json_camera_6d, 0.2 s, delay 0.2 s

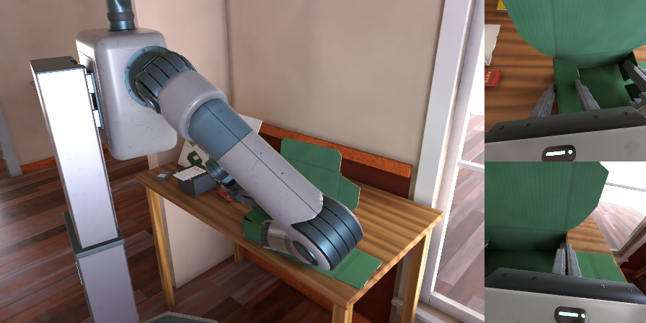R 267 216 1163, 71 11 70, 65 28 -71, 2. L 73 160 1255, 53 57 63, 71 11 -69, 51. Base. Camera 729, -4 -91 -41
{"right": {"position": [0.267, 0.216, 1.163], "rotation": [0.268, -0.955, -0.127, 0.650, 0.277, -0.707], "gripper": 0.002}, "left": {"position": [0.073, 0.160, 1.255], "rotation": [0.465, -0.814, 0.348, 0.712, 0.110, -0.693], "gripper": 0.051}, "base": [0.000, 0.000, 0.000]}

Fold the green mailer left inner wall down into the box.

{"right": {"position": [0.269, 0.216, 1.164], "rotation": [0.271, -0.954, -0.129, 0.650, 0.280, -0.706], "gripper": 0.000}, "left": {"position": [0.075, 0.157, 1.254], "rotation": [0.479, -0.803, 0.355, 0.715, 0.122, -0.689], "gripper": 0.050}, "base": [0.000, 0.000, 0.000]}
